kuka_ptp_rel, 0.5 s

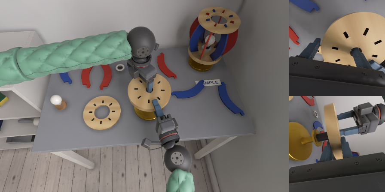R joints 2 9 -31 98 86 -20 13, 686 118 144, 62 79 0, 0 0 100, 22. L joints 39 38 -54 99 52 -95 -149, 739 214 151, 0 0 -100, -27 -96 0, 84. Torso joints 886. Base. Camera 425 -6 697, 42 28 -86, 55 -84 0

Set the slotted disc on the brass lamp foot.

R: GRIP(0.1)
L: PTP_REL {A1 0.81, A2 0.34, A3 0.39, A4 1.27, A5 0.91, A6 -1.43, A7 0.63}
